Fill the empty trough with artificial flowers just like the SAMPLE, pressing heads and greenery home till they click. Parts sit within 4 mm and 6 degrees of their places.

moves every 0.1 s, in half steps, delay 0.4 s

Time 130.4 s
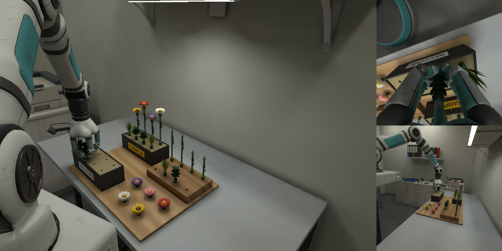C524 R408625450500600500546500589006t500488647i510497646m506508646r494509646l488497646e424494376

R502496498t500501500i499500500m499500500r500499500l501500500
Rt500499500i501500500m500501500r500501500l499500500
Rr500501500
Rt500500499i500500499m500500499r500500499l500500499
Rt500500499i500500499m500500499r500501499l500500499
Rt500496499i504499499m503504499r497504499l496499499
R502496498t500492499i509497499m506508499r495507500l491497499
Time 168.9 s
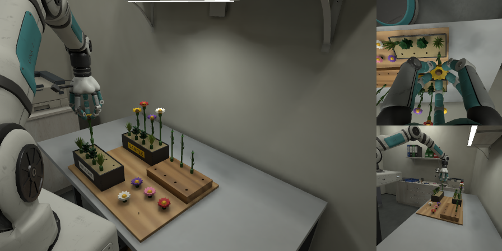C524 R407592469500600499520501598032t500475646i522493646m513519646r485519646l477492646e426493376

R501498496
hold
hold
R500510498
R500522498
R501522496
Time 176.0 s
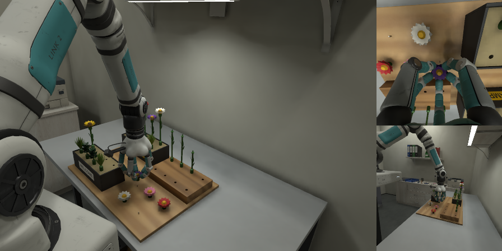C524 R459631431500600500520500598031t500476646i522493646m514518646r486519646l479493645e450486371

R576438517500508500500
R578442516498508500500
R582446516498510498500
R584452517500510498500
R586460517500510500500
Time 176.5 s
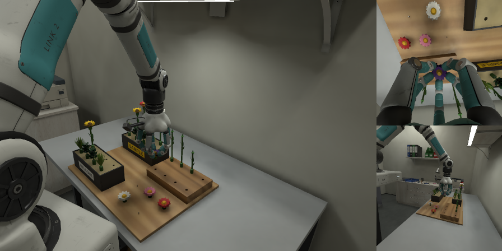C524 R477609435500600500528500596030t500476646i521493645m513517646r486519646l481493645e455478362

R582472516500510500500
R565490513500508500500
R543506508500506500500
R522520502
R506526499t500513493i486505493m490486491r513486490l510504494
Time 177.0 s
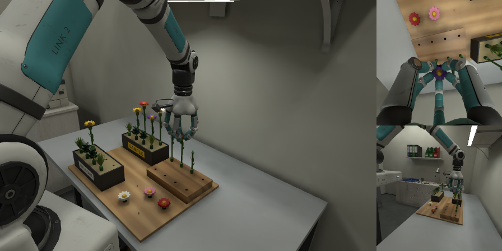C524 R500596440500600500536500593030t500476646i521493645m513517646r486519646l481493645e464480360

R500520498502500498500
R500512498
R501504496
hold
R500498498
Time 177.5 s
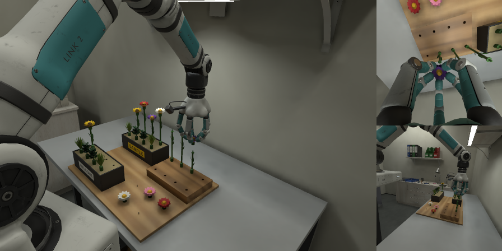C524 R508600442500600500540501592030t500476646i521493645m513517646r486519646l481494644e469485364

Rt500514493i484506491m489485490r513485489l512504494
Rr514484489
Ri483506491m488484489
Rt500515492i482506490m487483488l514504493
Rr515483488l515504492
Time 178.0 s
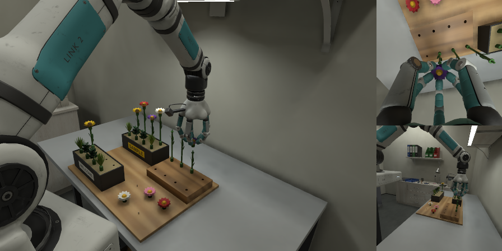C524 R508601442500600500540500592031t500476646i522492646m514518646r486519646l480493645e469485364

Ri481506489m486482487
R502504500498500502500t500516492l516505491
R504512501
R502514500
R500512498
R501510496
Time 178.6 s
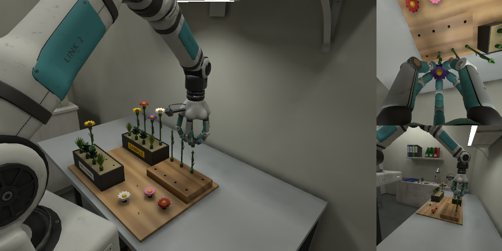C524 R508601443500600500540500592032t500476646i523492646m515519646r486519646l478493645e469485364

R501510496
R501512496
R501516496
R499518496
R499520494
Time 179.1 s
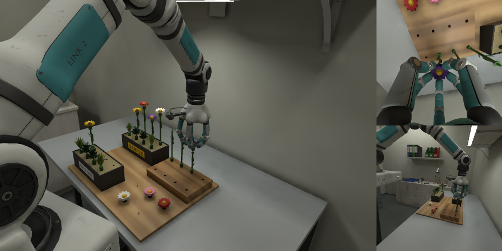C524 R508605443499600499540501592032t500476646i523492646m515519646r486519646l478493645e470488366

R499516494
hold
R499514496
hold
R499510494
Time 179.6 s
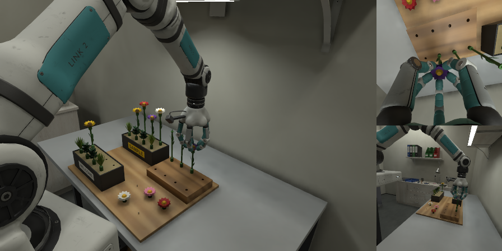C524 R508608443500600500540500592032t500476646i523492646m515519646r486519646l478493645e471489367

R499498494i481506490m486481487r516483487l516504493
R499480496
R499454496
R497436495
R482440497
R461450501
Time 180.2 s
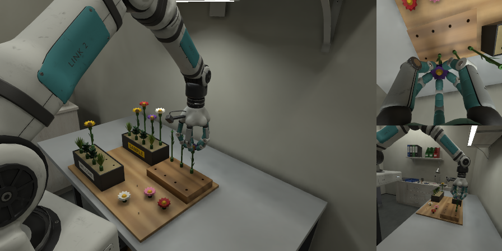C524 R508607443499600499540501592032t500475646i523492646m515519646r486519646l478493645e471489367

R434456505
R416460506
R406464506
R402468505
R402472505
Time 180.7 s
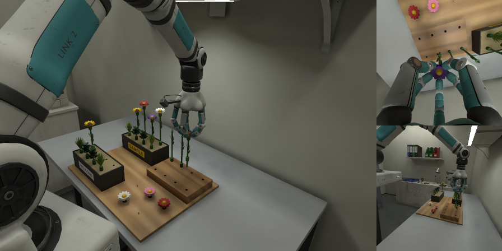C524 R502593443499600499540501592032t500475646i523492646m515519646r486519646l478492645e466482362

R402476505
R402478505
R402480505
R401484507
R399486507502500500500
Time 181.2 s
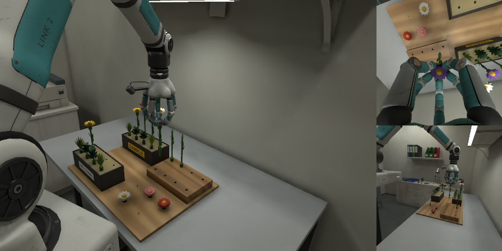C524 R475584445500600499540501592032t500475646i523492646m515519646r486519646l478492645e454475358

R399490507
R402494505
R408502504
R420510504t501517491m485482487
R447518501
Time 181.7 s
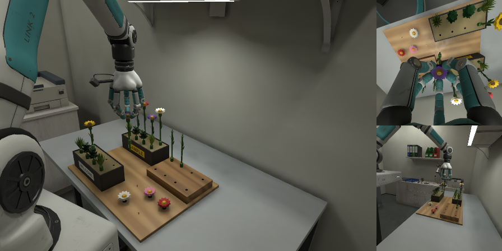C524 R447580448500600500540500592032t500475646i523492646m515519646r486519646l478492645e444472356

R476524498
R492520497
R498512498
hold
hold
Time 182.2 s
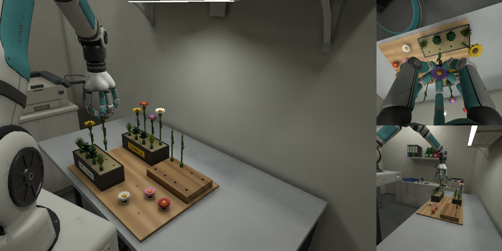C524 R426583449500600500540500592032t500476646i523492646m515519646r486519646l478492645e436474358

hold
R503498496
hold
hold
hold
R502508498498500498500
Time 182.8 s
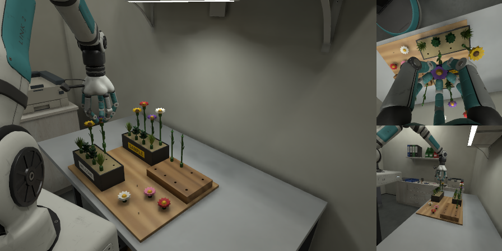C524 R426586449500600500540500592032t500476646i523492646m515519646r486519646l478492645e435475360

R504520501496500497500
R504524501
R502520498
R501516496
R501512496t501517491m484481486r515483487l516503493
R501510496
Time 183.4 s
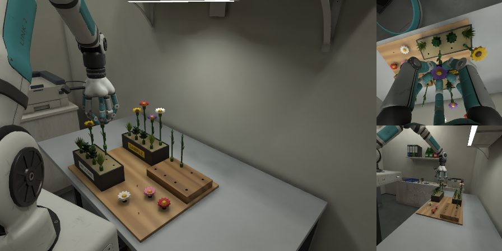C524 R426588449501600498540501592032t500476646i523492646m515519646r486519646l478492645e435476361

R501508496
R500504498
hold
Rt501517491l515504493
R503498496t501517491
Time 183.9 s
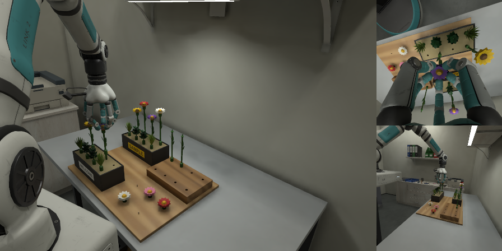C524 R426593450501600498540501592032t500475646i523492646m514519646r486519646l478492646e435478363

Rt501517491
Rt501517491
Rt501517491
R500504498t501517491
R500518498t501517491
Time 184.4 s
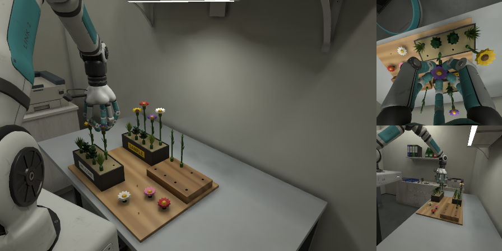C524 R427594449501600498540501592032t500475646i523492646m514519646r486519646l478492646e435478364

R501524496t501517491
R501520496t501517491
R500512498t501517491r516483487
R501506496t501517491
R501504496t501517491
Rt501517491i481505490m485481486
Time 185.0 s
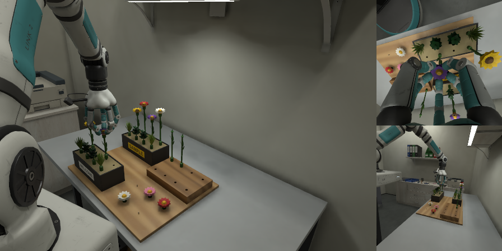C524 R427598449501600498540502592032t500475646i523492646m514519646r486519646l478492646e434480365

Rt501517491
Rt501517491
Rt501517491
Rt501509496i490503495m492490494r508491494l508502497
R503502496t500501500i499500500m500499500r500499500l501500500
R503500496t500499500i501500500m500501500r500501500l499500500
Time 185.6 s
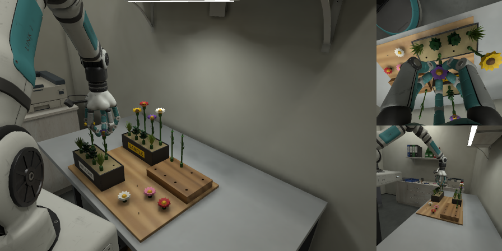C524 R426599450501600498540501592033t500475646i524492646m515519646r485520646l477492646e434480366

R501498496r500501500
R501498496t500499500m500500499l499500500
Ri501500500m500500499r500501500
Rt500497500i503499500m501502500r499502500l497499500
Rt500497499m502502500r499502499
Rt500498499m501502500
Rm501502500r499502500l498499500
hold
Rt500500501l498500501
hold
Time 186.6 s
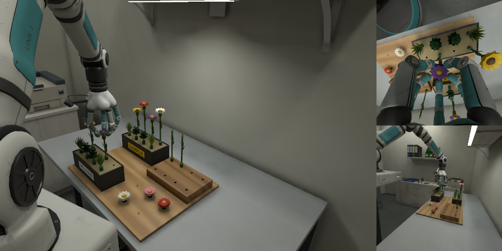C524 R427599450501600498540501592040t500471646i527491646m517522646r484522646l474491646e434480366

Ri501500500m500501500r499501500
hold
Rt500499500
R501488496t500496500i503499500m502503500r498503500l497499500
R503474496t500495500i504499500m503504500r498503500l496499500
R510464490500502500500
R524464480500504500500
R543476465500508500500r499501500
R562494450500510500500
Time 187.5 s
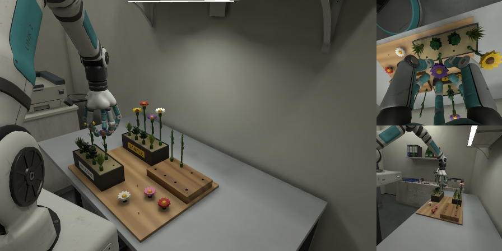C524 R427598449501600498540501592047t500468647i529491646m518525646r482525646l470490647e434480365

R574512440502512500500
R576526436502514500500
R576534438500514500500
R575540440500512500500
R574544440500512500500
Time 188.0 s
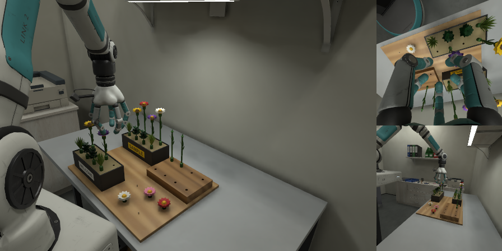C524 R438593441501600498545501589053t500465647i532490646m520528646r480528646l468490647e438474358

R572548439500512500500
R572550439500512500500
R571552441500512498500
R569554443500512498500
R567556445500512500500
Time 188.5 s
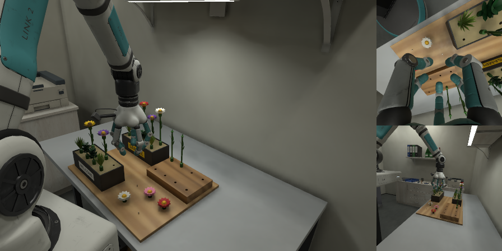C524 R458604425500600499556501583053t500465647i532490646m520528646r480528646l467490647e447470353

R562560448502510500500
R555562455502510498500
R541554465500508498500
R524542480
R510530492
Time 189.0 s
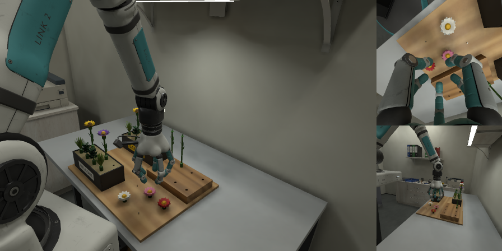C524 R477619410499600499565501576053t500465647i532490646m520528646r480528646l467490647e457473354

R503518496
R501508496
hold
hold
R500514500t500502500i499500500m499499500r501499500l502501500
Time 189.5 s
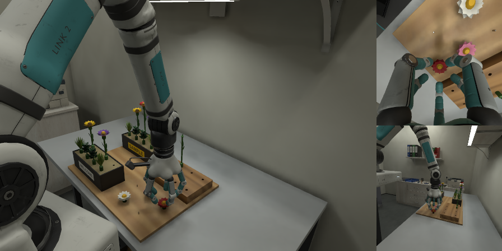C524 R485632404500600500568500573053t500465647i532490646m520528646r480528646l467490647e465479359

R500528502t500505500i496501500m498497500r503496500l505502500
R500526502t500505500
R500514500t500505500i496501500m498497500r503496500l506501500
Rt500505500i496501500m498497500r503496500l506501500
Rt500505500i496501500m498497500r503496500l506501500
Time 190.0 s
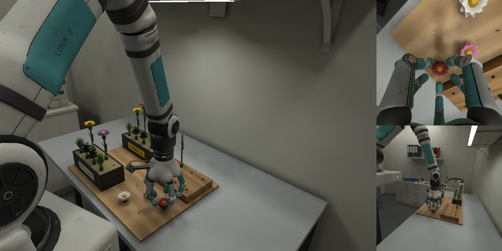C524 R485635404500600500568500573052t500466647i532490646m520528646r480527646l468490647e465481361

Rt500505500i496501500m497497500r503496500l506502499
Rt500505500i496501500m497497500r503496500l501501499
Rt500500499i496501500m497497500r500500499
R500500498t500499499i501500500m498496500r499500499
Rt500508497i493502497m496494497r506492496l510503496
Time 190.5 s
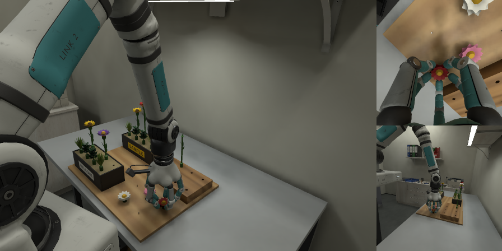C524 R485638404500600500568500573039t500474647i526491646m517523646r484522647l476492647e466484364

Rt500513495i487504494m493489494r510486493l516505493
R501496496t500514494i485505492m491488492r511485492l518506492
R500482498t500513494i484505492m490487492r511485492l517505492
R502462500i486504493m491489493r509486492l514504493
R504438511
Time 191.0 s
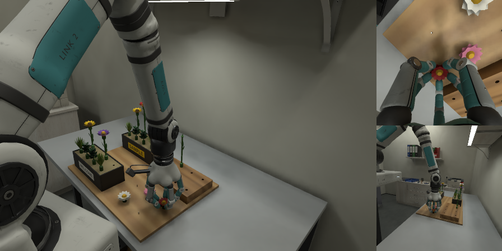C524 R485638404500600500568500573034t500476647i524492646m515521647r485521646l477493646e466484364

R506418521
R512410537
R515412551t500514493i486504492m491488492r511484490l514504492
R518416560t500515492i484504491m489487491r512482489l516504491
R519420564t500514494i486504493m491489493r510484491l514504493
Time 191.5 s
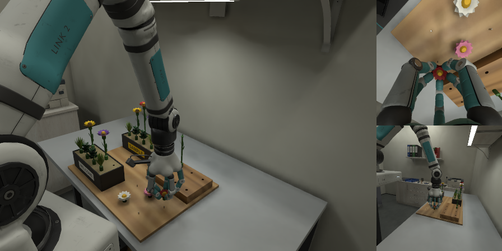C524 R485628406500600500568500573032t500477646i522493645m514519645r486520646l480494646e464479359

R521424567t500512494i489503494m492491494r509486492l511503494
R520426571
R522430573
R523436575
R523442577
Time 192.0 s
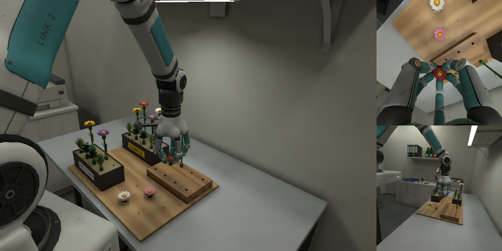C524 R490605422500600500568500573031t500477646i521493645m514519645r486520646l481494646e460473353

R523450577
R520470562
R515492543t500513494i488503494m491490494r510484492l512503494
R508512522t500512494m492491494r509485492l511503494
R503524507
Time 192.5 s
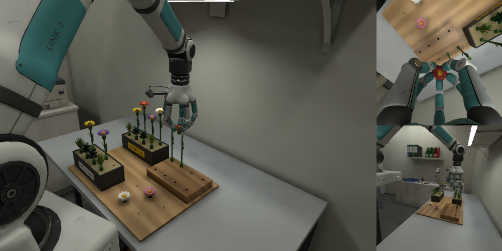C524 R495587443500600500568500573031t500477646i521493645m514519645r486520646l481494646e461477358

R500522498i489502495
R501514496
hold
hold
R500498498
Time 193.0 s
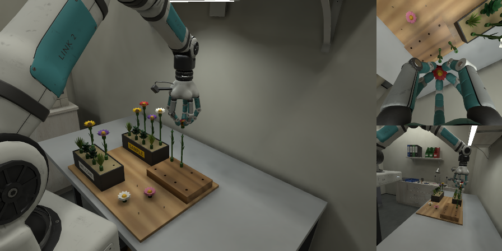C524 R498588452500600500568500573031t500477646i521493645m513519645r486520646l481494646e464484365

hold
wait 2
R502506498
R502512498498500500500i486502494r510486492l514504493
R500514498
R500512498
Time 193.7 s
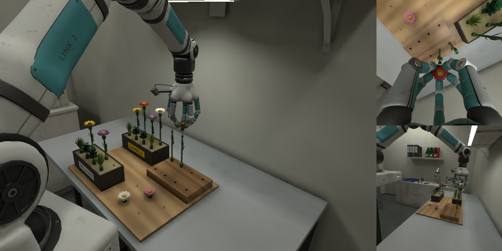C524 R498590452500600500568500573032t500477646i522493646m514520645r485520646l479493646e464484366

R501510496
R501510496
R501512496
R501516496
R499520494t500514493i483503491m489487492r512484490l517505491
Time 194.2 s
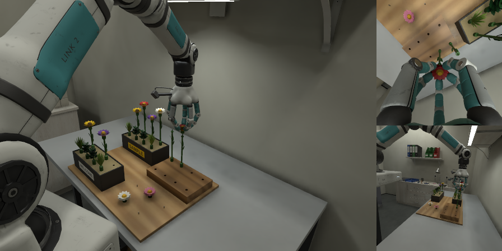C524 R498593453500600499568501573033t500477646i523493646m515521646r485520647l478493646e464486367

R499522494t500515493i481504490m488485491r513483489l519506490
Rt500517491i479505488m487483489r515481487l521506488
Ri479504489
hold
hold
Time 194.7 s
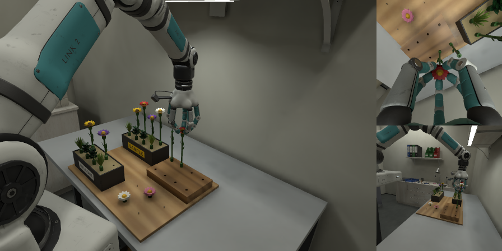C524 R498596452500600499568500573033t500477646i523493646m515521646r485520646l478493646e465487368

R499498494
R499478494
R501452496
R496434497t500512494i486502493m490489493r511487492l514504493
R478436500
R457444505
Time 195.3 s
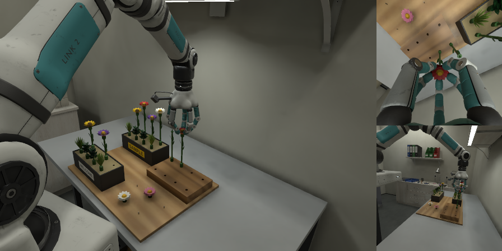C524 R498596452500600499568500573032t500477646i523493645m515521645r486520646l479493646e465487368

R433448511
R414450513
R406454516
R404458516
R404464514
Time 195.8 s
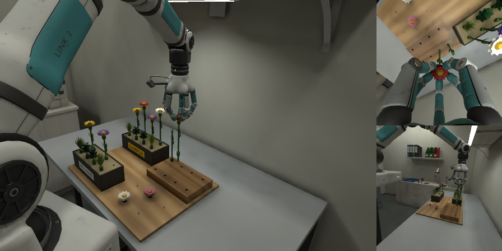C524 R493582453500600499568500573033t500477646i523492646m515521646r486520646l478493646e461482364

R402466513
R401470511
R401472511
R399478511
R397484508
